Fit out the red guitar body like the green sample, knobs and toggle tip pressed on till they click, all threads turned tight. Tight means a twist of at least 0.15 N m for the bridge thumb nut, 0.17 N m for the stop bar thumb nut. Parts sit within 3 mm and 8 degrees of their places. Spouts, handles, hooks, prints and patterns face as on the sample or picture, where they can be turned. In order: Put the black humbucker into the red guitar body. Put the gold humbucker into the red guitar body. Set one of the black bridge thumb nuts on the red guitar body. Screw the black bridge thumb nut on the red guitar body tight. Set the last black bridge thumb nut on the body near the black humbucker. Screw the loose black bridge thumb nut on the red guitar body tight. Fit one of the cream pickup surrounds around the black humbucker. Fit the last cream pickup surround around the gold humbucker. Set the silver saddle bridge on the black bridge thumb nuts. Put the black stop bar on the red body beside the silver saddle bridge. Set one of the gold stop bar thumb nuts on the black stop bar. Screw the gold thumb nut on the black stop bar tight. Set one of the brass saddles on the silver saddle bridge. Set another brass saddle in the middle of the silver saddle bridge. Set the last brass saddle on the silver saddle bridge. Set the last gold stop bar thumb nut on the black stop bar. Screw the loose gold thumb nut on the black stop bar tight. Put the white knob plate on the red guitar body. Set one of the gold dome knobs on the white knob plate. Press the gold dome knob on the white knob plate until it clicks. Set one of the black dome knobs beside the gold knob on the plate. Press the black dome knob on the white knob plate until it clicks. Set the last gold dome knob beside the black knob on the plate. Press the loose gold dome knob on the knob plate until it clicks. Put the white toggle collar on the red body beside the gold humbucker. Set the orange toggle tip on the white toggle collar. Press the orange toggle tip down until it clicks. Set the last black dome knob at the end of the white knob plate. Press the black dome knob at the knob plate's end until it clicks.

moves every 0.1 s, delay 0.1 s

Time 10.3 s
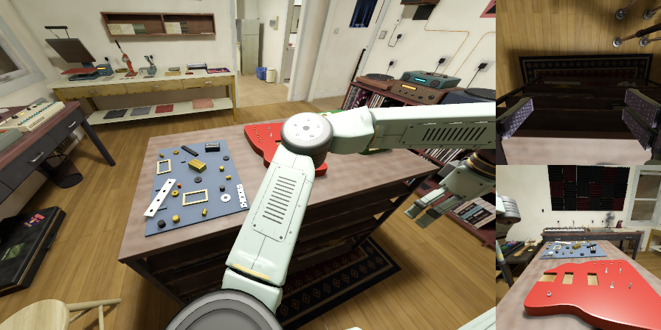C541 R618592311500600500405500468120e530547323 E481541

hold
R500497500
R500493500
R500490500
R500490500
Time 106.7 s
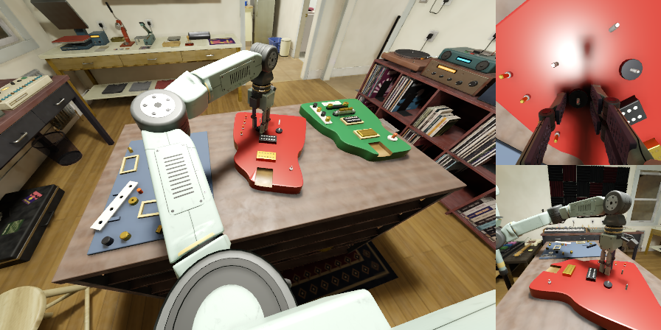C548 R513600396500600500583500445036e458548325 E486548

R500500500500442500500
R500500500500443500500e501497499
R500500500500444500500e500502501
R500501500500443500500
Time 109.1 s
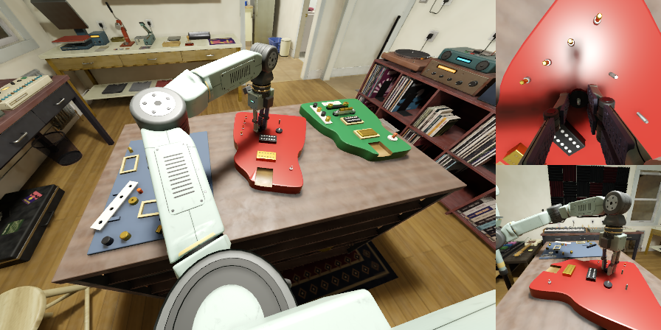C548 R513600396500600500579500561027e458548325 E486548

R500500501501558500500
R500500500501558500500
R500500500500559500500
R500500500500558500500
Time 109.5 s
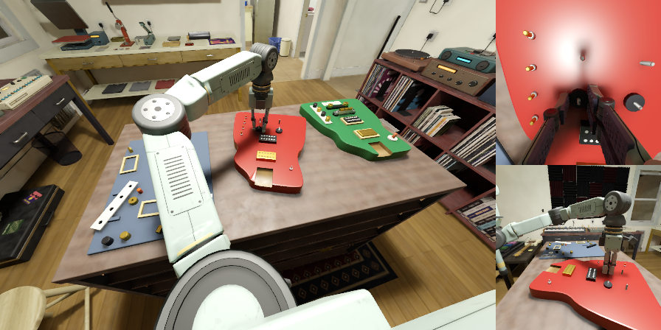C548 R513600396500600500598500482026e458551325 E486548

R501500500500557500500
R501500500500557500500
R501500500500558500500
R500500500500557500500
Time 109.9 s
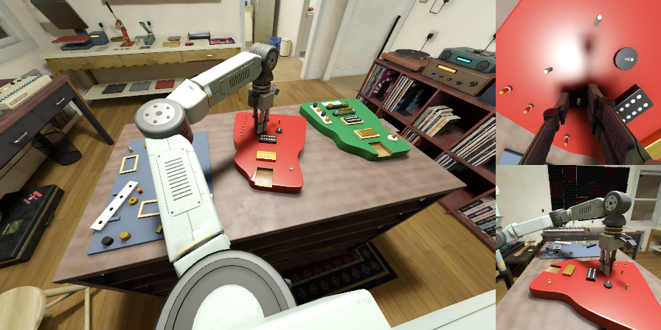C548 R513600396500600500554500416026e457554326 E486548

R500500500500557500500
R500499500500557500500
R500499500500558500500
R500499499500558500500
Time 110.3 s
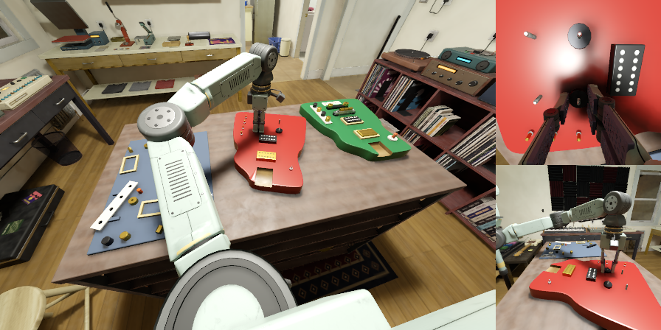C548 R513600396500600500476500403026e457556327 E486548

R500499499500557500500
R500499499500557500500
R500499499500558500500
R500499499500557500500e500495499
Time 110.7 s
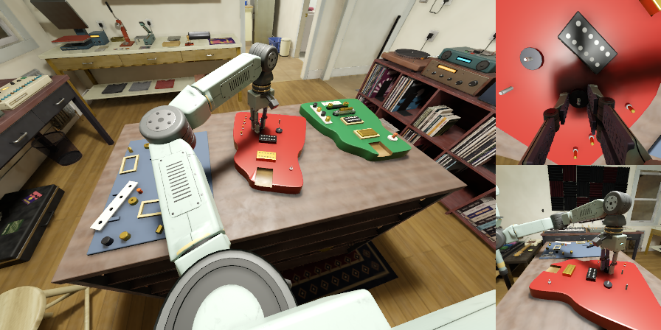C548 R513600396500600500412500453026e457558327 E486548

R500499500500557500500
R500499500500557500500
R499499500500546500500
R499499500500524500500
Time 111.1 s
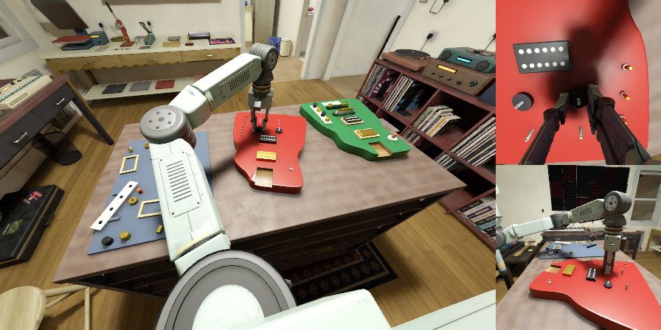C548 R513600396500600500405500531026e457558327 E486548

hold
hold
R500499500500500500510
R499499500500500500509
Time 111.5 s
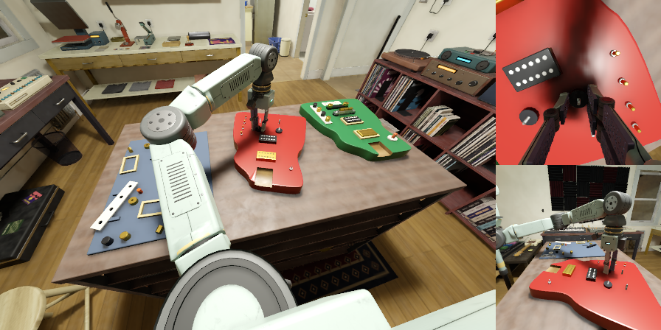C548 R513600396500600500414500551026e457558327 E486548

hold
R500500500
R501500500500496500500
R501500500500477500500
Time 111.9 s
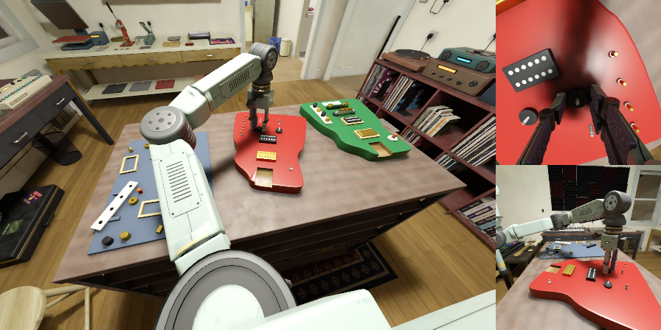C548 R513600396500600500414500551036e457558327 E486548

R500500500500456500500
R500500500500444500500
R500500500500443500500
R500501499500443500500
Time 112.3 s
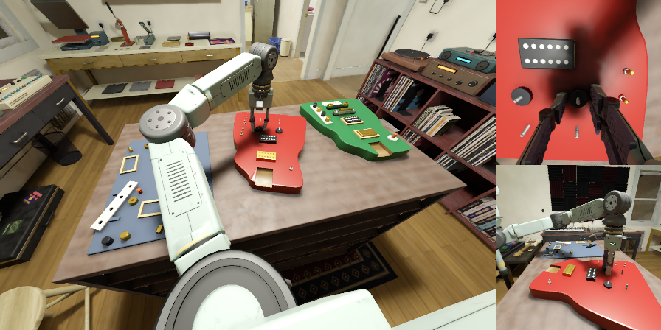C548 R513600396500600500400500502036e457557327 E486548

R500500500500442500500
R500500500500443500500
R500500500500442500500
R500500500500443500500
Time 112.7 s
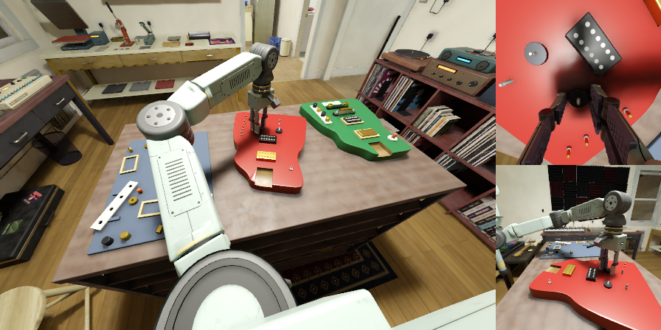C548 R513600396500600500431500427036e457554326 E486548

R500500500500443500500
R500500500500443500500
R500500500500443500500
R500500500500442500500
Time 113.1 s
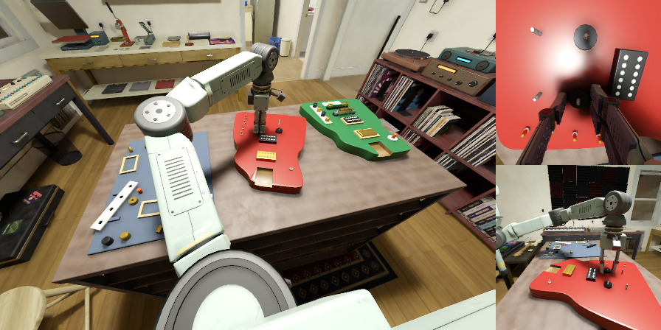C548 R513600396500600500505500400036e458552326 E486548

R500499500500442500500
R500499500501442500500
R500500500501443500500
R500500500500444500500
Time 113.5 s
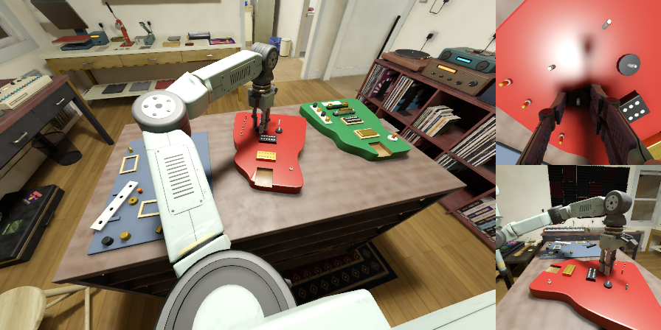C548 R513600396500600500578500437036e458548325 E486548

R500500500500442499500
R500500500500442500500
R500500500500443500500e500499499
R500500500500442500500
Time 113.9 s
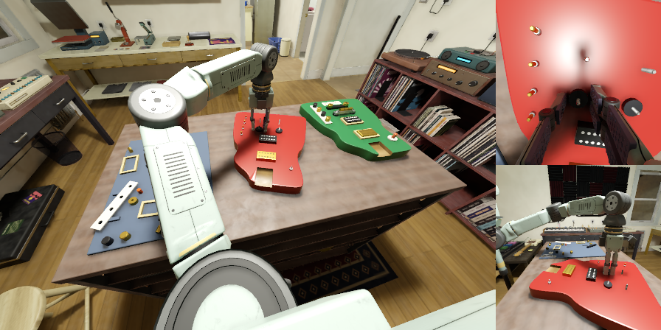C548 R513600396500600500599500513036e459545324 E486548

R499501500500442500500e499502500
R500500500500443500500e499503501
R500500500500446500500
R500500500500466500500
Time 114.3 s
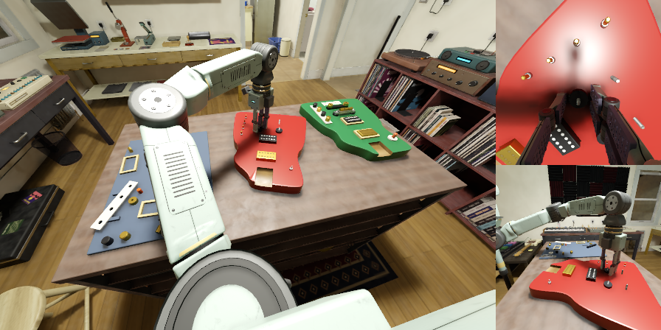C548 R513600396500600500557500582036e459545324 E486548

R500499500500486500500
R500500500
R500500500500500500464
hold
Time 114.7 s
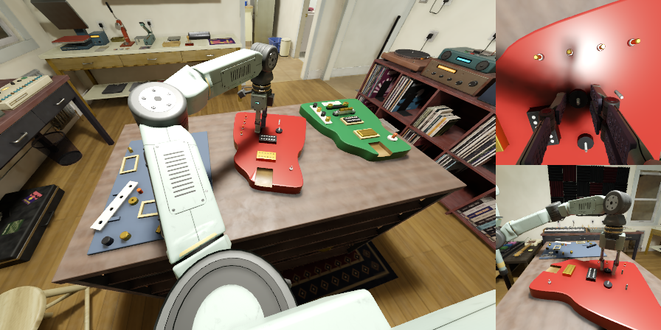C548 R513600396500600500530500596036e459544324 E486548

hold
hold
hold
hold
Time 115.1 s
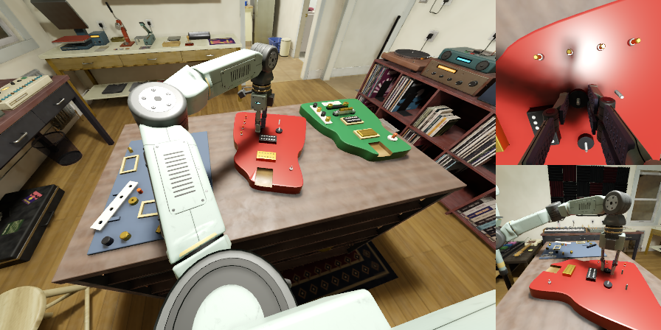C548 R513600396500600500530500595027e459544324 E486548

R500500500500504500500
R500500500500523500500
R500500500500544500500
R500500500500556500500
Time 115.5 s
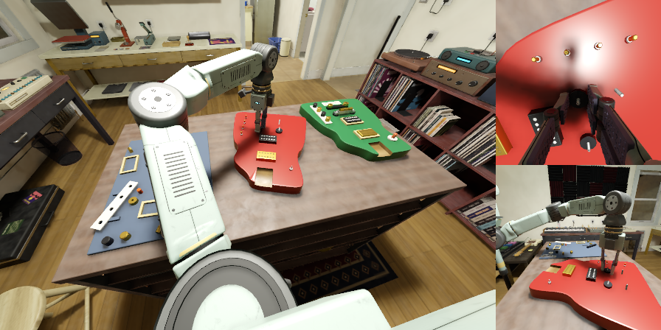C548 R513600396500600500541500591026e459545324 E486548

R500500500500558500500
R500500500500559500500
R500500500500557500500
R500500500500558500500
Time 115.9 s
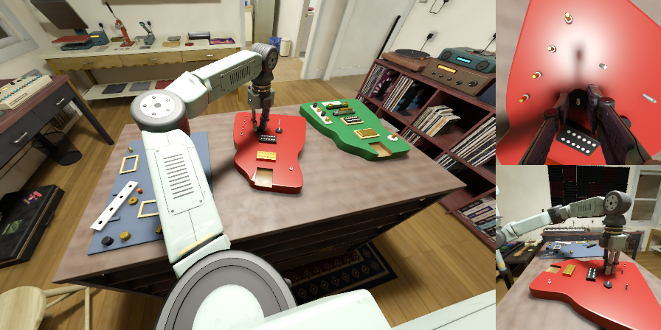C548 R513600396500600500595500532026e458549325 E486548

R500500500500558500500
R500500500500558500500
R500500500500558500500
R500500500500559500500
